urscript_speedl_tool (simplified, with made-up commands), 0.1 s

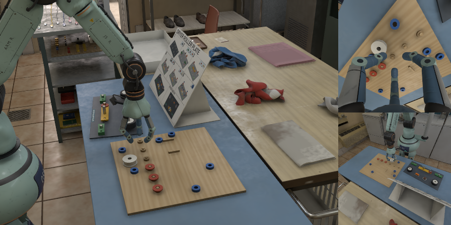R -133 734 1222, 0 100 2, 86 0 51, 42, tips 0 -29 147, 25 15 147, -25 15 147. Base. Camera 1685, -2 47 88, 100 4 0

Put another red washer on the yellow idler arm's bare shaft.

speedl(in_tool([-0.203, -0.023, 0.060, 0.00, 0.00, -0.16]), a=5)
rq_move(180)
set_thumb([0.000, 0.000, 0.000])
set_index([0.000, 0.000, 0.000])
set_middle([0.000, 0.000, 0.000])
set_base([0.000, 0.000, 0.00])
